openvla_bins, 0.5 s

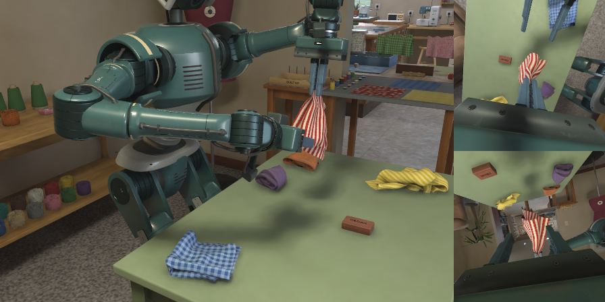R 146 -24 954, 54 6 84, -82 -18 54, 66. L 208 -141 1017, -8 97 23, -85 -18 49, 4. Base. Camera 1362, -2 -94 -35

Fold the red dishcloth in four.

129 120 162 132 134 129 200 128 128 128 128 128 128 0 128 128 128
